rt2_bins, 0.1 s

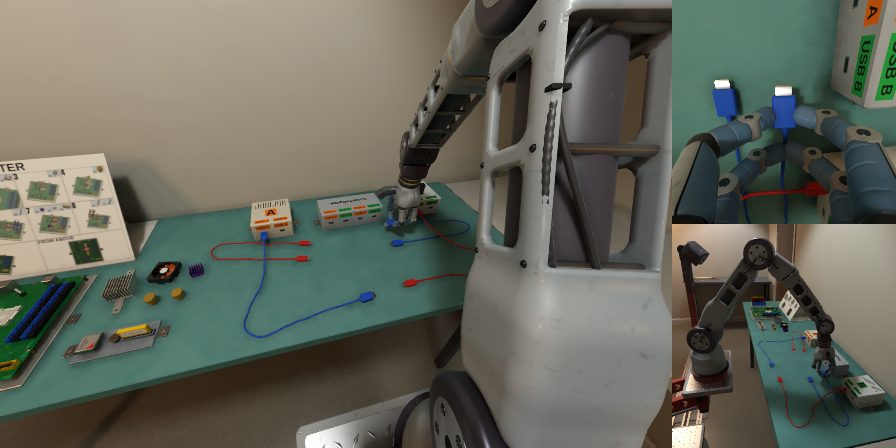R 830 -155 50, 12 -3 -99, 99 1 12, 14, tips 18 -14 145, 18 16 145, -18 6 143, -18 -5 142. Base. Head -13 40. Camera 319 171 514, 75 -18 -64, -23 -97 0

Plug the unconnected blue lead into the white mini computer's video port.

0 126 123 130 127 123 121 255 128 129 127 128 127 126 128 127 126 128 129 126 128 128 128 128 128
